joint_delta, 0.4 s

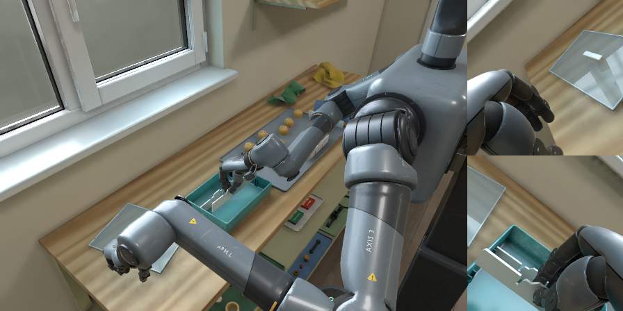R joints 50 14 -85 98 7 -84 97, 465 147 97, 8 6 -99, 99 6 9, 0, tips 17 40 123, 24 55 124, 6 54 124, -14 42 56. L joints -29 48 29 118 60 -65 -5, 399 540 168, 0 0 -100, -100 0 0, 29, tips 17 -24 123, 26 -70 125, 6 -70 124, -13 -40 67. Torso joints 714. Base. Camera -57 740 801, 52 -62 -59, -77 -64 -1

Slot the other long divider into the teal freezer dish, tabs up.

R501487491478504494492500t503516494i499489496m500492496r500500501 L500500500500500500500501t500500500i500500499m500500500r500500500 B500500500
